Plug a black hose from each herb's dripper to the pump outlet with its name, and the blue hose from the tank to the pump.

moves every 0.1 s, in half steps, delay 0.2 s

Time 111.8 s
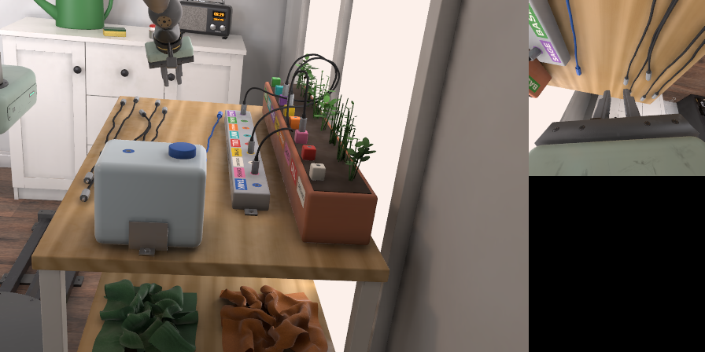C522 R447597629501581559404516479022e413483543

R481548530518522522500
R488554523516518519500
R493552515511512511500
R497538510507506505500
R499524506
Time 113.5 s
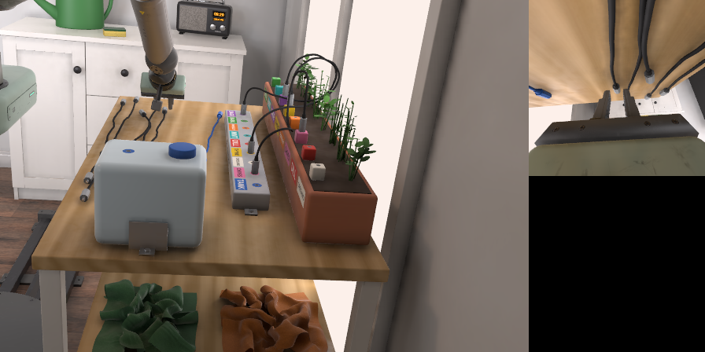C522 R441617645492571570401500489022e432511541

R501512506
hold
hold
R500502500500500500477
hold
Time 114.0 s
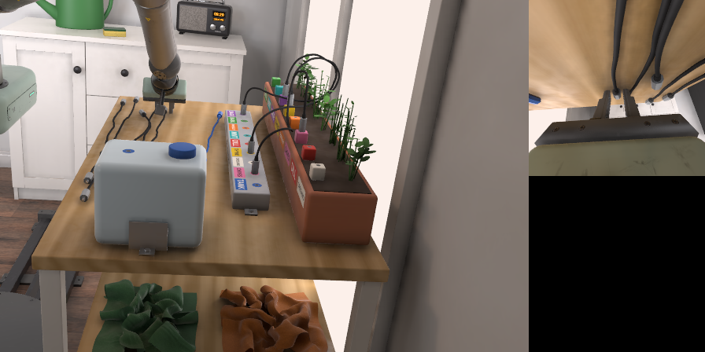C522 R441619647491571570401500488022e434514543

hold
hold
R500492498
R501476494
R505458485495494494500
R512446477491486487500
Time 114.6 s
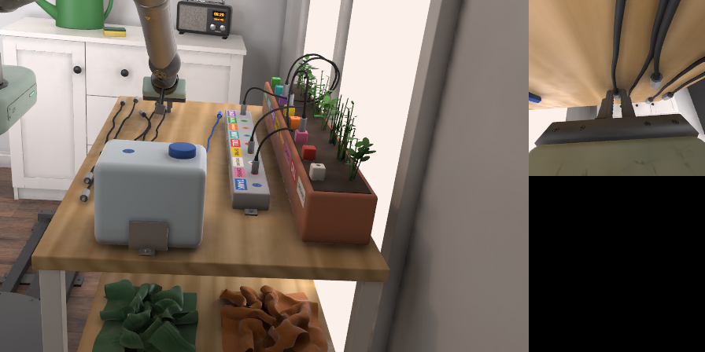C522 R441617646491571570401500488012e433512542

R515446472486482481500
R521456468484480477500
R525468465484478476500
R528476463484478476500
R532482463482478476500
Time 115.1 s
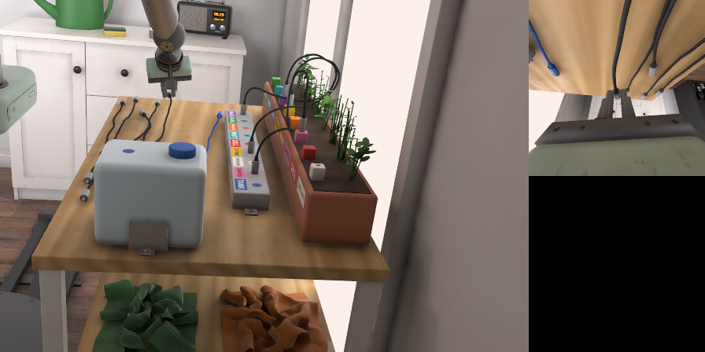C522 R446605638494580560406515471012e422491549

R532486463482478476500
R532488461482478476500
R530490459484478476500
R530490461484480476500e477478512
R530488463482480476500e477478512
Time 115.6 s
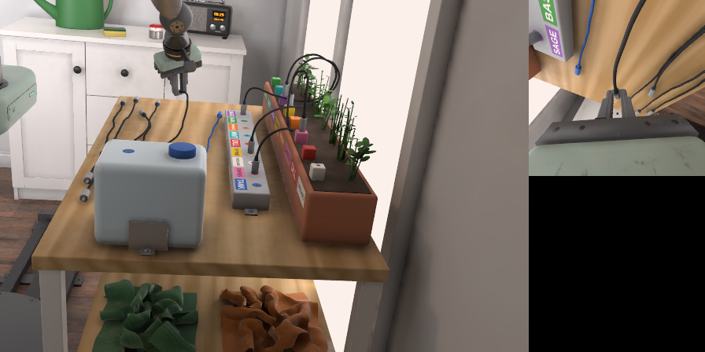C522 R454601627503589545419529448012e413481555

R530488463482478476500e476478516
R530488461484478476500
R528490461484478476500
R528490463482478476500
R528488463482480476500
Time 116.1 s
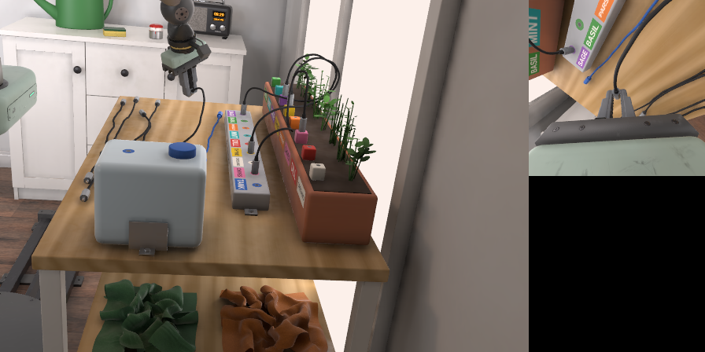C522 R463598616516593532440535428012e407475559

R528488463484480476500
R528488461484478476500
R528490461482478476500
R527490463482478476500
R529492465484480476500
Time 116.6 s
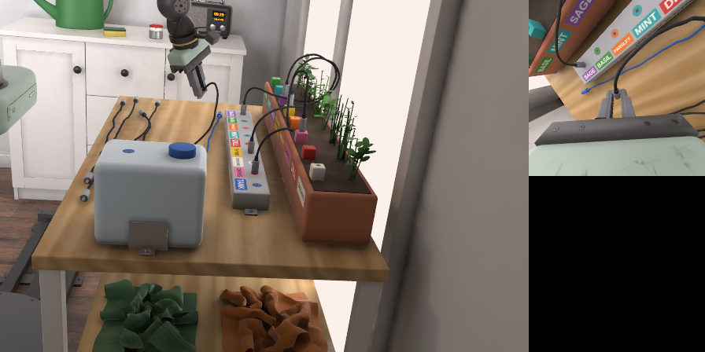C522 R470595606532592522464533412012e401471564

R533492467484480476500
R535496470484478476500
R538500478482478476500
R543506488482480476500
R546508497484480476500
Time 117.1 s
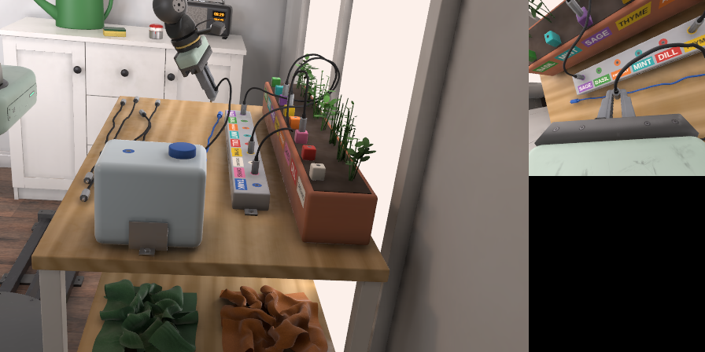C522 R479593597549586516490523403012e399470573

R546510501484478476500
R545516504484478476500
R543522508484478476500
R539528508484482477500
R535534507488488483500
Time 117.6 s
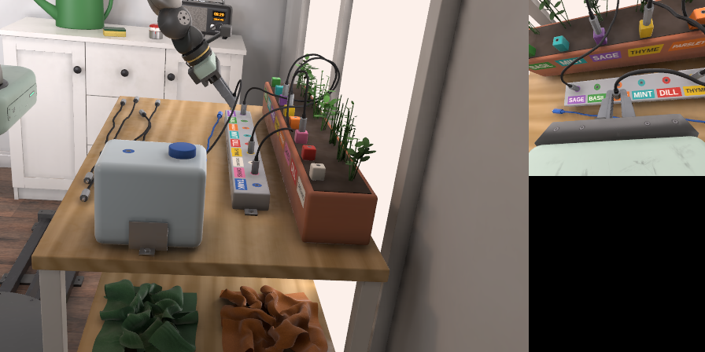C522 R492597598564575515515507401012e403479593

R529532505493494491500
R518524502498498496500
R508514501
R502506500
hold
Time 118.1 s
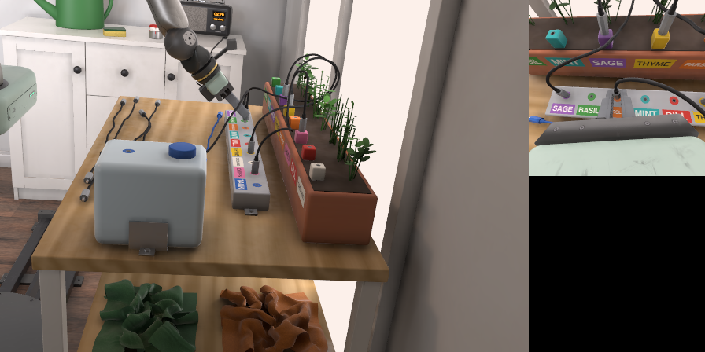C522 R498604599569571514521499402012e408488602

hold
hold
hold
R500504500
R502510500500500498500
R502512500
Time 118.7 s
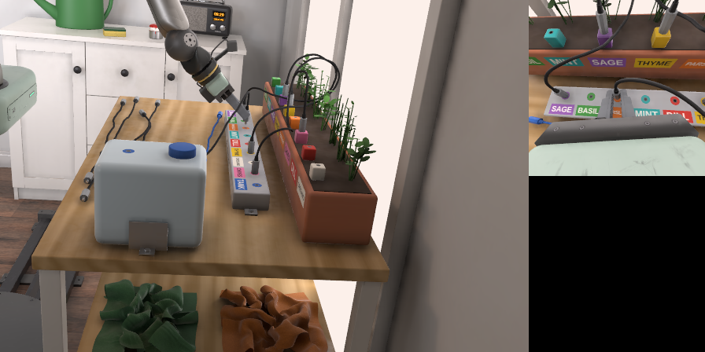C522 R498604599569571514521500402012e408488602

R500512502
R498514500
R500516500e505514512
R498524500500500504500e509516509
R500532500499500506500e513518505
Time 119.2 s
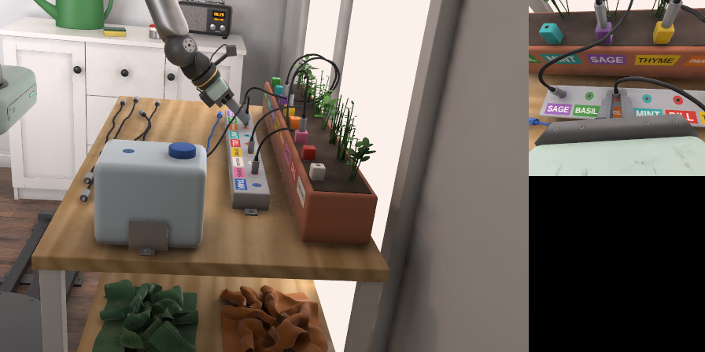C522 R499607599570570515521499402012e409492604

R498540500497500508500
R498546500497500508500
R498548500497500510500
R498552500
R498540500497500510500
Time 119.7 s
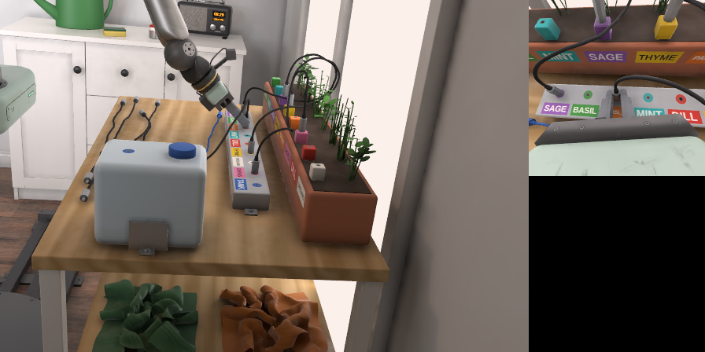C522 R499609599570569515521500402012e410493605

R504504502500500502500
hold
hold
R504504502500500500500
hold
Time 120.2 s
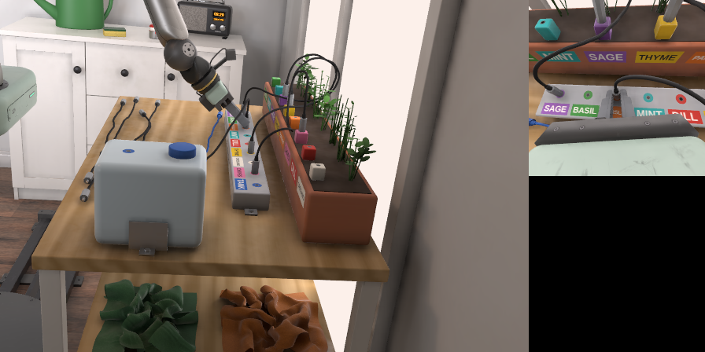C522 R499609599570570515521500402012e410493605

hold
R502502500
R500500500
R500500500500500500510
hold
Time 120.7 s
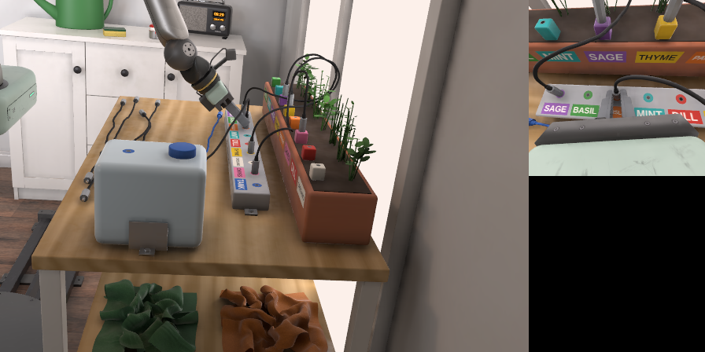C522 R499609599570569515521500402012e410493605

hold
hold
R498498500
R486488497
R471472495
R453452493497498506500
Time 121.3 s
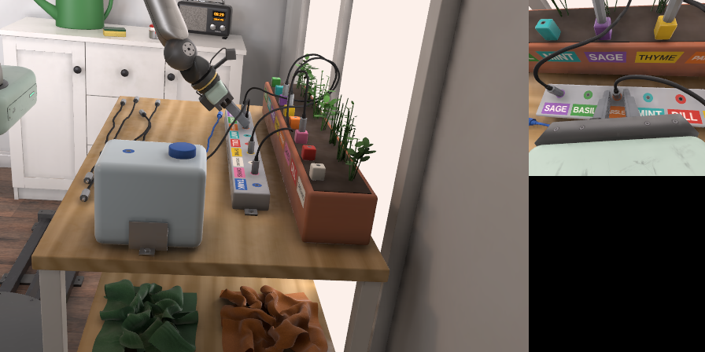C522 R496607599570570515521500402022e409491605

R441438490491496515500
R435436488488494523500
R436444484485492530500
R453462472485492528500
R468480461488494521500
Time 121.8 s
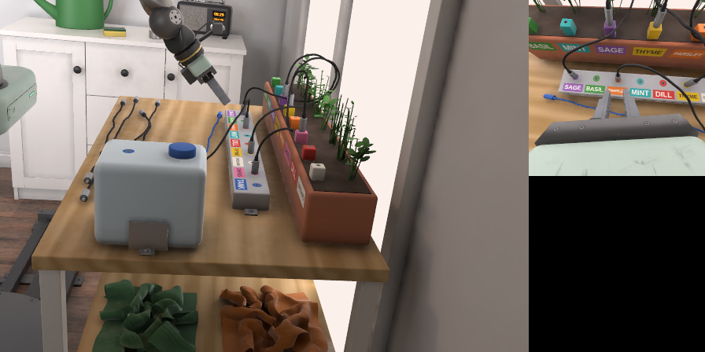C522 R482593597558581512525496403022e395472589

R476492456490494519500
R475498446488494521500e510492402
R473504432484492526500e510498415
R468510425483490532500e510504423
R468510419483490534500
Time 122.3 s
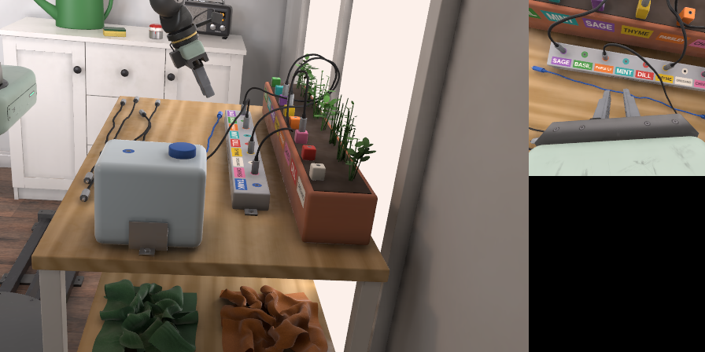C522 R474591583539592504533490406022e396467562

R468510417483490534500
R468510417483490532500
R470510417481490532500
R470510417481492532500
R468510417481492534500
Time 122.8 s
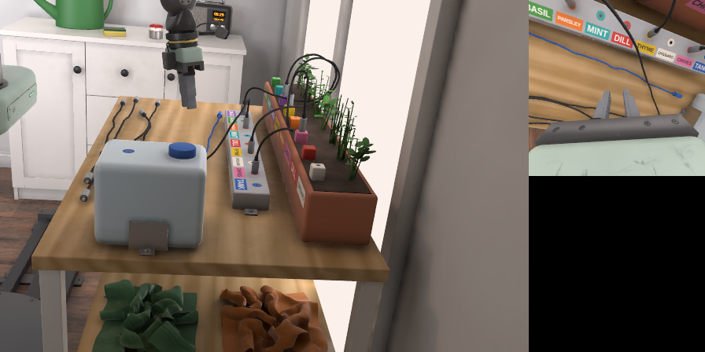C522 R465593560509599490546487412022e399470548

R467508415481490534500
R470510417481490532500
R470510417481492532500
R470508417481492532500
R470508417481490532500e528530479
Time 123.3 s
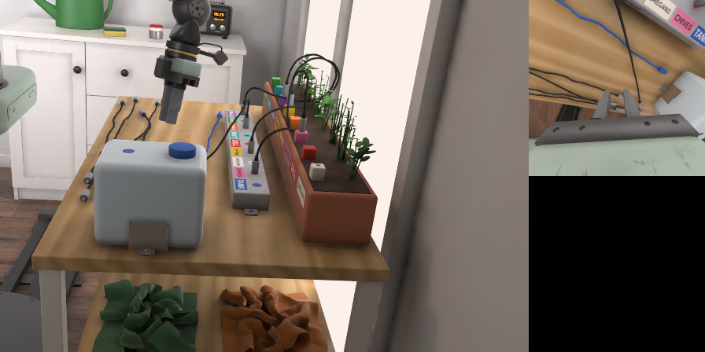C522 R456596538480594474557489418022e405476543

R470510419481490532500
R470512419481490532500
R470522425481490532500
R471538433481490532500
R477552446483492530500
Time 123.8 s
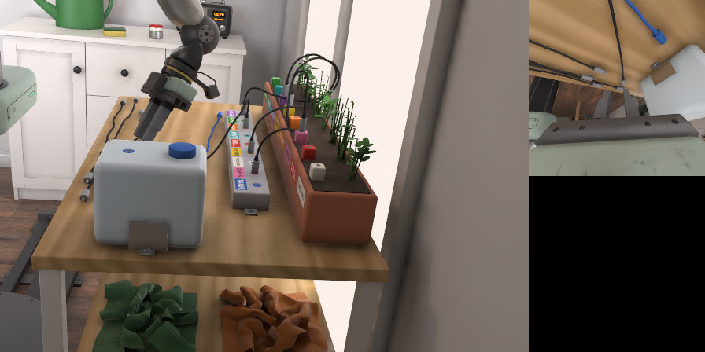C522 R447599515457579456566495425022e414485539

R483558466488494521500
R490552483493496511500
R495534492496498504500
R498518496
hold
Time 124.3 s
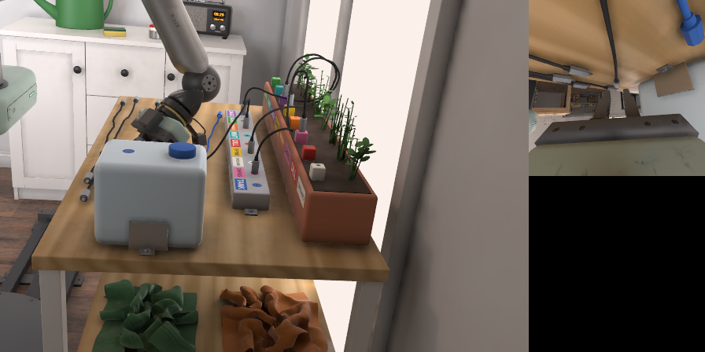C522 R443612507446565447571500429022e424498538

R500502502
hold
R500500500
hold
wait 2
R491506491
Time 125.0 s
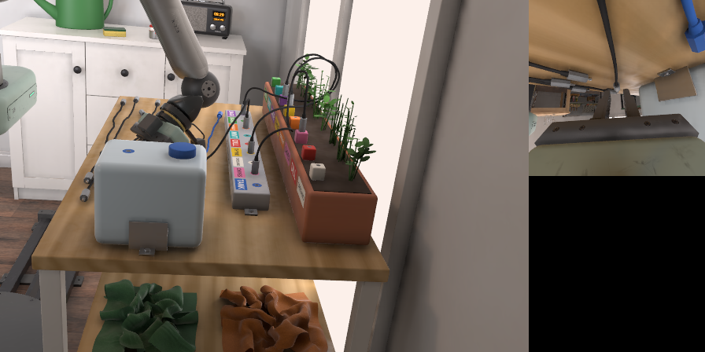C522 R443613507446565447570500429022e425499538

R482510482502498498500
R475516474504498498500
R473520475504500498500
R480524482
R489520489
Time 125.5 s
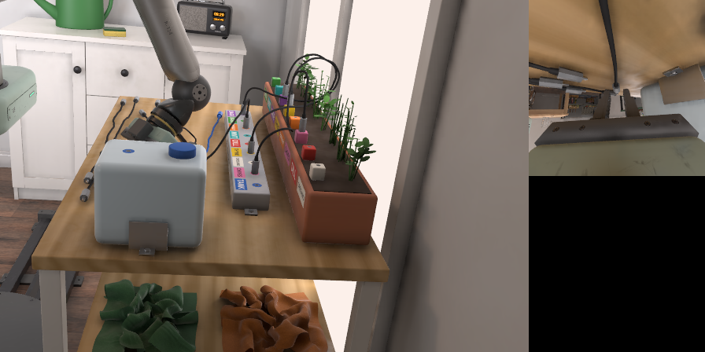C522 R438617502448567448571500429022e424499535

R497512494
R500504498
hold
hold
R500500502500500500477
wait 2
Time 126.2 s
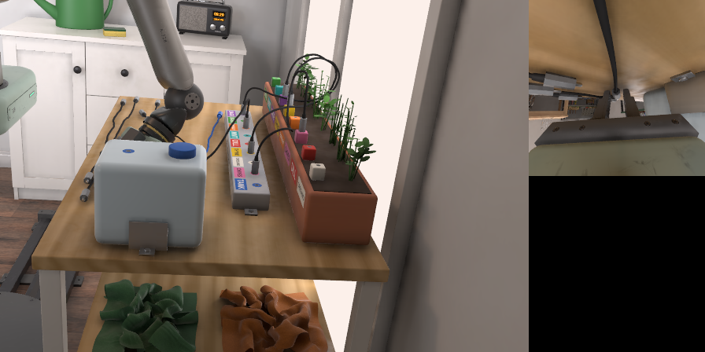C522 R437619500448568448571500429022e424500534

hold
R502490502
R504474504e490484497
R513454513502500496500
R524434522505504487500
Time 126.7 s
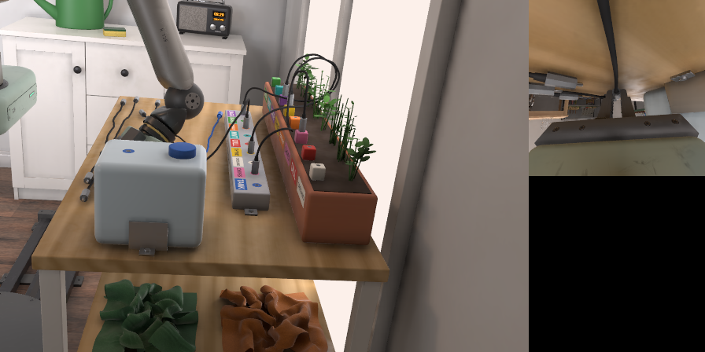C522 R437618501448567448571500429012e423498534

R534428537510508479500
R543436546513512473500
R549448551513514471500
R554456555513512469500
R554458559513512469500
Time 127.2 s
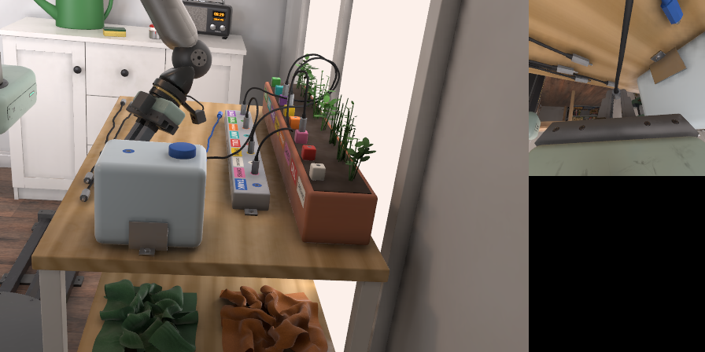C522 R446601510458579456565493425012e412484537

R554460559515512468500
R554462557515512468500
R554460557515514468500
R552460559515514468500
R552462557513512469500
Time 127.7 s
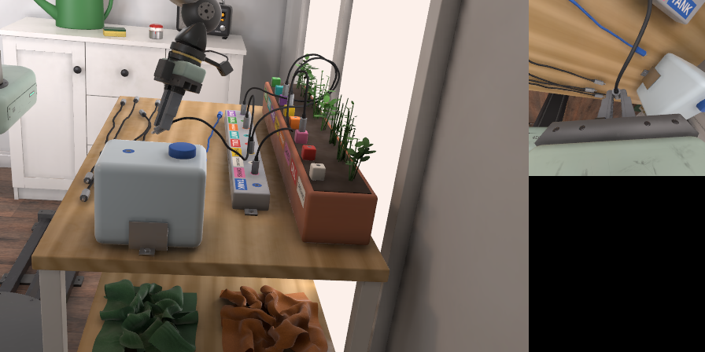C522 R460590525480594471553486416012e403475540

R552462557513512469500
R552462557513512469500e475482507
R550460557515512468500
R550462557515512468500
R554464557513512467500
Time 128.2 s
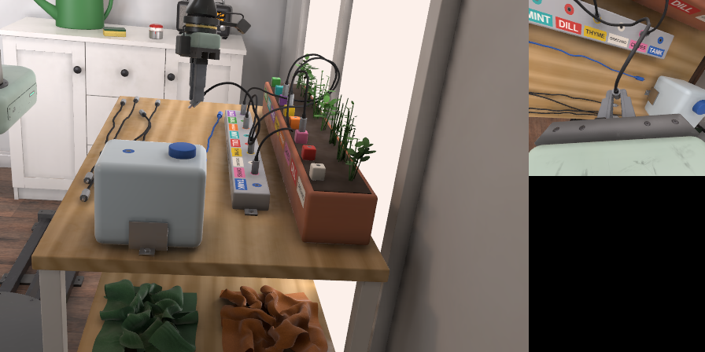C522 R475579541506599484537483409012e397470543

R559470552513512467500
R565476546515512468500
R570484537515512468500
R573494529513512469500
R578502520513512469500
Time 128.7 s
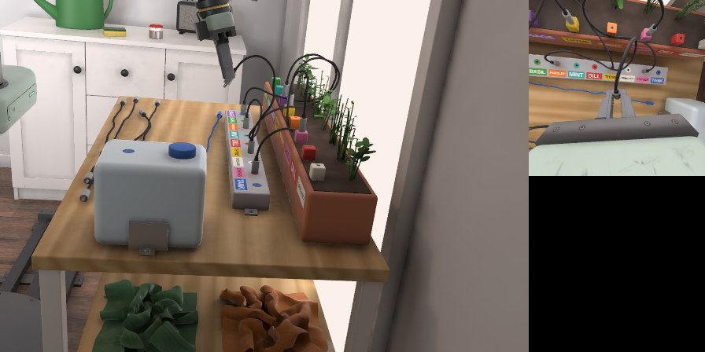C522 R491571555534594494521486403012e396468548

R582508514513512467500
R581512508513512467500
R575518507513512469500
R567530503511510473500
R554538501508508479500
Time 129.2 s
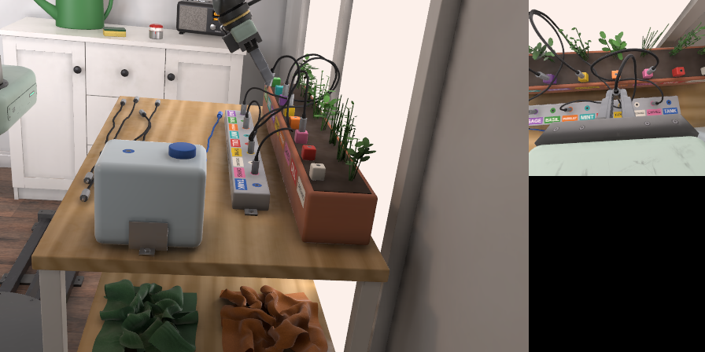C522 R513572560560580499506494400012e405474553

R538542500505504487500
R524538500501502494500
R514526499
R506514501
R502506498
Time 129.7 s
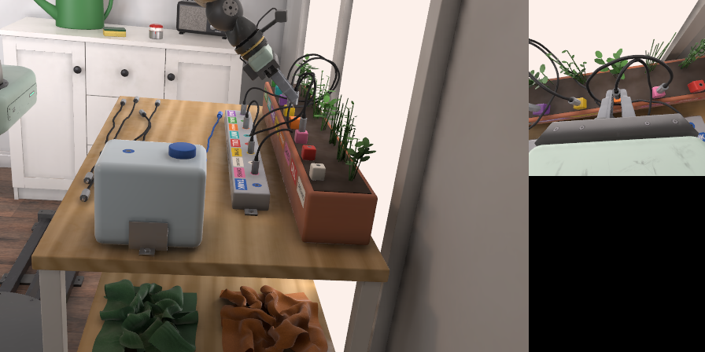C522 R525582560571571500501500400012e415482561

hold
hold
hold
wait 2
R500506500500500498500
R500510498502500496500
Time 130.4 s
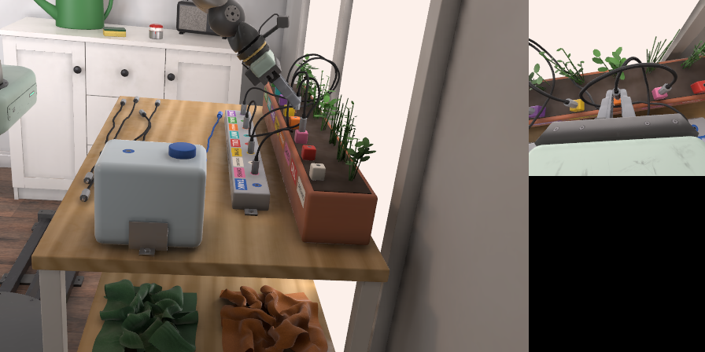C522 R525583560570571500501499400012e415482561

R500512500
R500514498
R500516500
R500518500
R498524500498500502500
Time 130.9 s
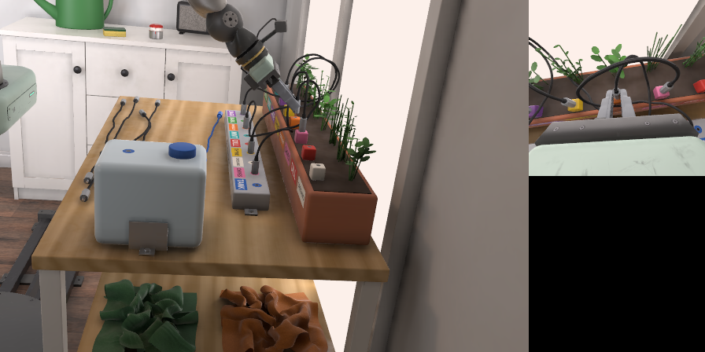C522 R525586560572570501501500400012e417484563

R498534500499500506500
R500542500501500510500
R498552500501500512500
R498550500499500510500
R498552500
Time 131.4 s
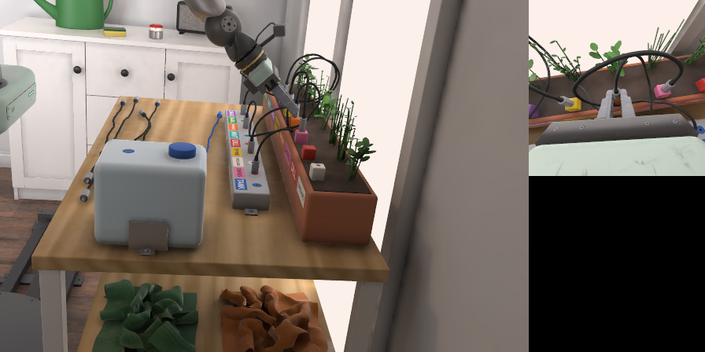C522 R525588560572569501501500400012e418485563

R498540500499500510500
R498526500501500508500
R498514500500500504500
R498502500500500502500
R498498500
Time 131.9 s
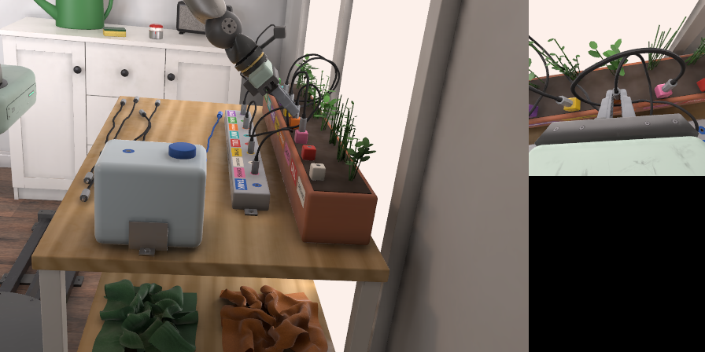C522 R525588560572569500501500400012e418485564

R498496500
hold
hold
R498496500500500500510
hold
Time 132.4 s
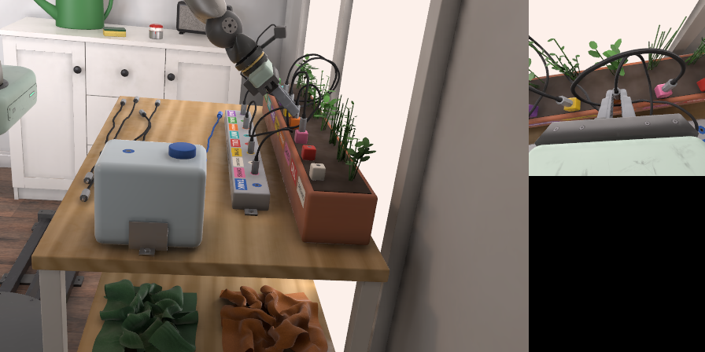C522 R525588560572569500501500400012e417485564

hold
hold
R494494501
R480482500
R460468498498496502500
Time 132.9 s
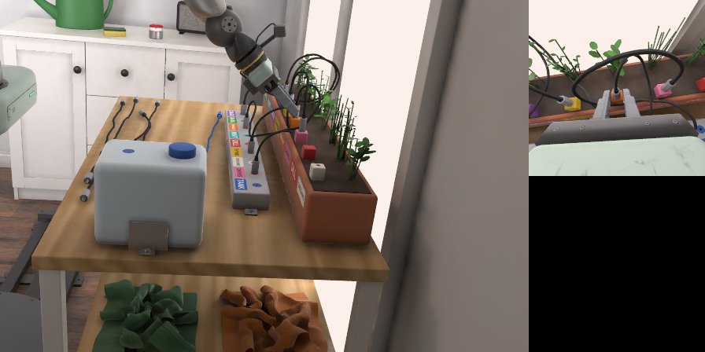C522 R524587560572569500501500400022e417484564

R439460496493492507500
R431462493485488512500
R433474493480482518500
R437484492478478520500
R439486490476478520500
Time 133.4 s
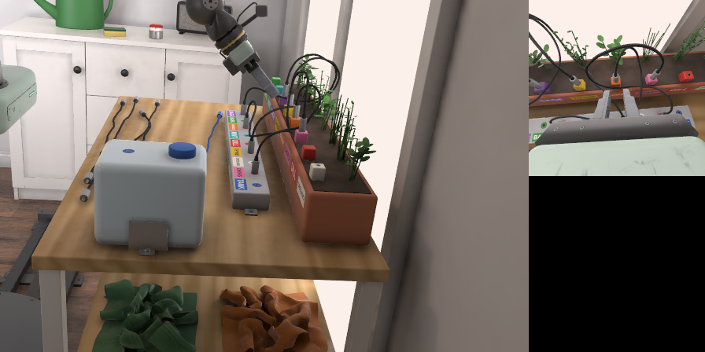C522 R509578559566575500511490401022e404473559

R439490490476476520500
R439498488478476520500
R440502486478478520500e471486473
R441506488476478520500
R440512486476478520500
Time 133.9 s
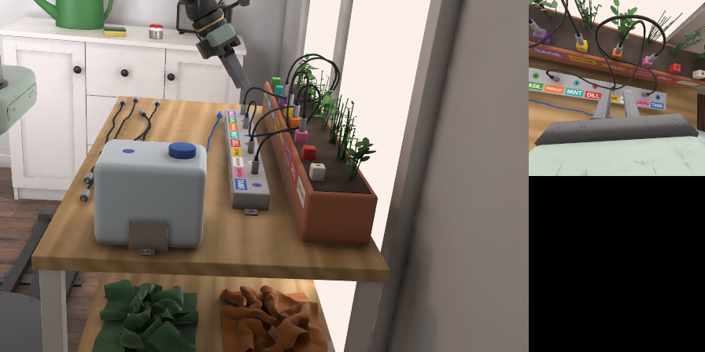C522 R492576556551586495535474410022e394467550

R442518486478478520500
R442520484478478520500
R444520483476478520500
R444520485476478520500
R444522485478478520500
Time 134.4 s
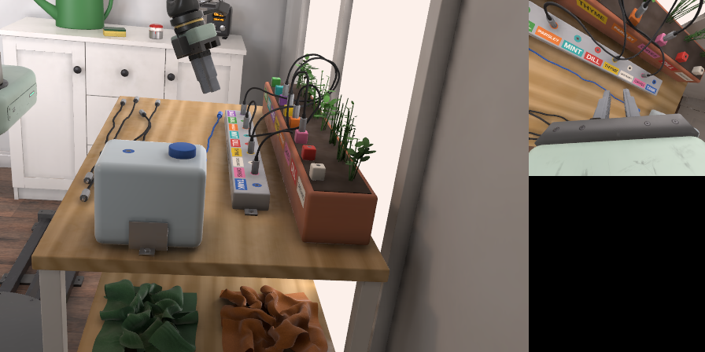C522 R476580551536592484559464427022e389465550

R444522483478480520500
R444520483476480520500
R444520483476478520500
R444520483476478520500
R444522485476478520500
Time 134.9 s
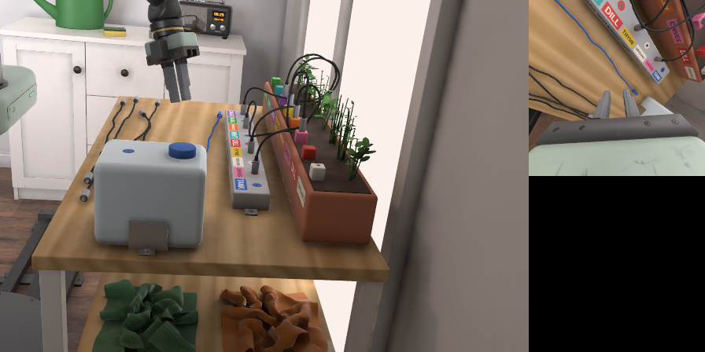C522 R460586547523593470579464450022e388464553

R444522485478478520500
R444520483478478520500
R444520483476478520500e511504505
R444522485476478520500
R444522485478478520500
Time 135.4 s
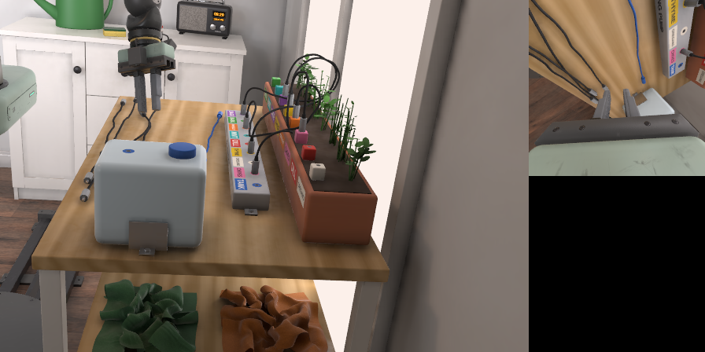C522 R445592543514588454593472476022e390464556

R448524485478478520500
R452530485476478518500
R460540484476478518500
R466548485476478520500
R479552486480482518500
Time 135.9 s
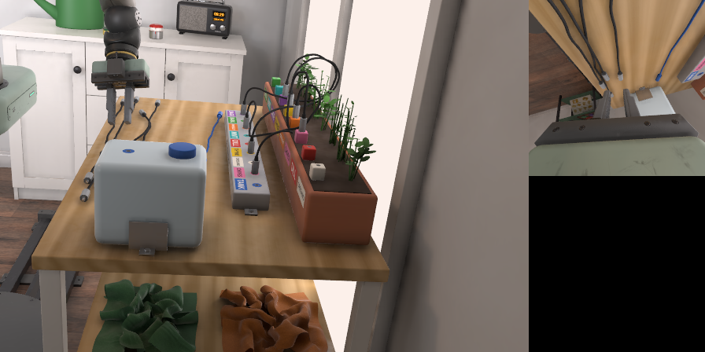C522 R431600539510578438599488501022e399469559

R491554487485486514500
R497546490491490509500
R499530494
R500516498
hold
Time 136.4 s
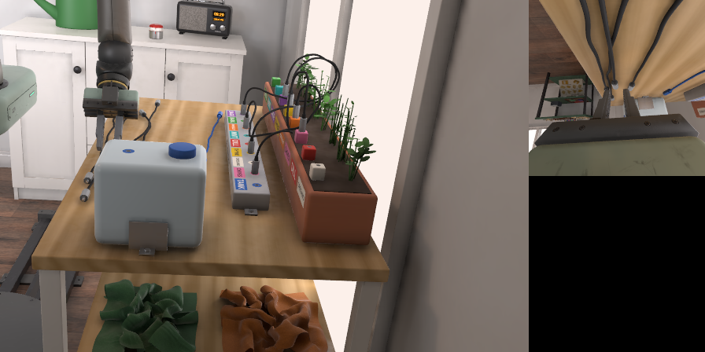C522 R428612536509571430599500514022e414482562

R500502500
hold
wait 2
R501502488
R501508474
R502514464500498500500
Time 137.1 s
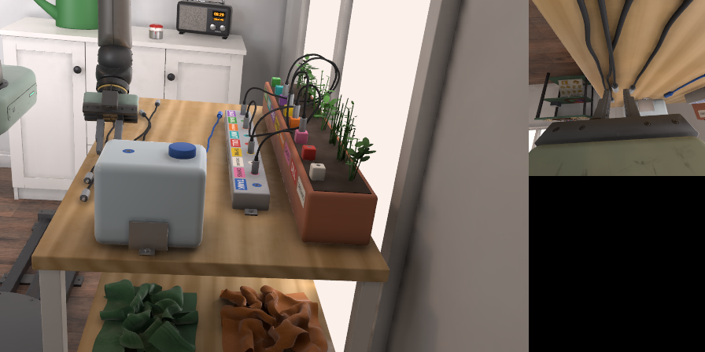C522 R429613535509571430599500513022e415482562

R504516461e514516475
R503518472
R502516484
R506510495
R512502501
